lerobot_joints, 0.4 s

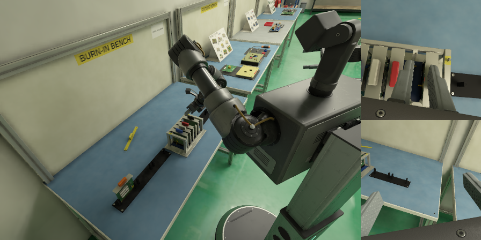R joints -16 65 61 120 -63 28 -125, 426 -456 408, 71 67 -21, 69 -59 42, 110. L joints 118 8 -135 120 -69 -21 46, 555 221 194, 54 30 -78, 49 -87 0, 20. Torso joints 798. Base. Camera -250 579 842, 73 -28 -63, -40 -91 -6
{"right_j1.pos": -15.7, "right_j2.pos": 65.2, "right_j3.pos": 60.8, "right_j4.pos": 119.9, "right_j5.pos": -63.5, "right_j6.pos": 28.4, "right_j7.pos": -124.7, "right_grip.pos": 100, "left_j1.pos": 118.3, "left_j2.pos": 7.9, "left_j3.pos": -135.4, "left_j4.pos": 120.0, "left_j5.pos": -68.8, "left_j6.pos": -21.4, "left_j7.pos": 46.0, "left_grip.pos": 18, "t1.pos": 798.2, "forward.pos": 0.0, "left.pos": 0.0, "turn_left.pos": 0.0}

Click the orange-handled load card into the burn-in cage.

{"right_j1.pos": -15.8, "right_j2.pos": 65.0, "right_j3.pos": 61.2, "right_j4.pos": 119.9, "right_j5.pos": -63.7, "right_j6.pos": 28.5, "right_j7.pos": -124.8, "right_grip.pos": 100, "left_j1.pos": 116.9, "left_j2.pos": 35.9, "left_j3.pos": -132.8, "left_j4.pos": 136.4, "left_j5.pos": -68.0, "left_j6.pos": -39.5, "left_j7.pos": 18.4, "left_grip.pos": 21, "t1.pos": 798.5, "forward.pos": -0.2, "left.pos": 0.0, "turn_left.pos": 0.0}
